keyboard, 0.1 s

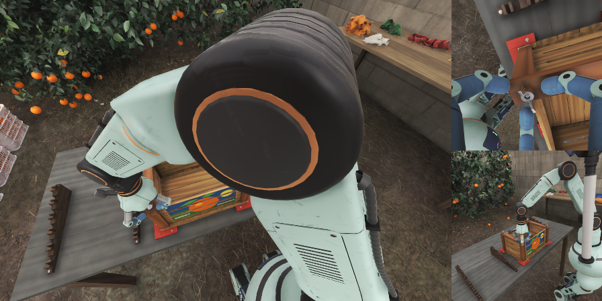R -232 539 197, 0 100 0, 47 0 88, 40, tips 0 -30 133, 24 13 133, -23 13 133. Base. Head -18 52. Camera 721, 0 79 62, 100 0 0

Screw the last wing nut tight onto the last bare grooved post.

> x2
